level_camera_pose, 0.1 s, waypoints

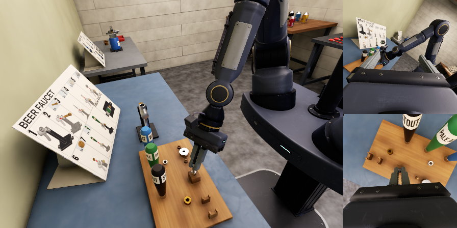R 39 443 341, -32 88 -34, -73 0 68, 8. L 245 128 178, -60 7 80, 70 -44 56, 110. Base. Camera 1320, -4 59 80, 100 7 0
R510611335468588466427500568008 L561532294440507580570456556110 B500500500

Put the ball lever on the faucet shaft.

R509599336467588466427499568000 B501500500
